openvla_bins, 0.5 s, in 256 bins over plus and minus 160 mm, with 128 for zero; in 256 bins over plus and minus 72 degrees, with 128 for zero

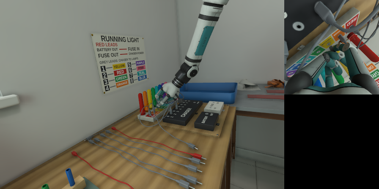R 96 58 775, -56 73 39, -69 -67 28, 18, tips 0 29 99, 17 -2 146, 6 -9 116, -5 -10 115, -5 0 139. Base. Camera 319, -13 -96 -24

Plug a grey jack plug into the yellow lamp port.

130 132 128 128 128 128 31 128 128 128 128 128 128 128 128 128 128 128 128 128 128 128 128 128 128
